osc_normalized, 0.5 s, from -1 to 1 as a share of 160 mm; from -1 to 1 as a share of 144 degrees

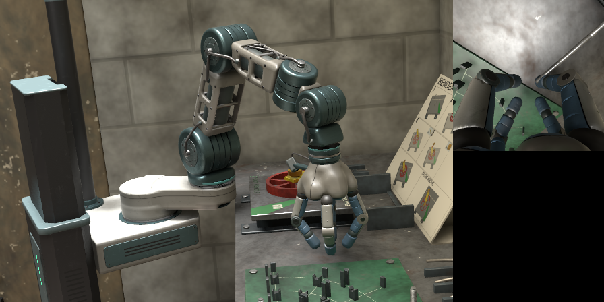R 263 -496 50, 1 -2 -100, 81 -58 2, 40, tips 0 -30 157, 28 0 157, 0 29 158, -30 0 157. Base. Camera -382 -1489 572, 39 88 -27, 90 -43 -9

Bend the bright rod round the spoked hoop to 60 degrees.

[-0.268, 0.238, -0.003, 0.000, 0.000, -0.071, 0.50, 0.000, 0.000, 0.000, 0.000, 0.000, 0.000, 0.000, 0.000, 0.000, 0.000, 0.000, 0.000, 0.000, 0.000, 0.000]
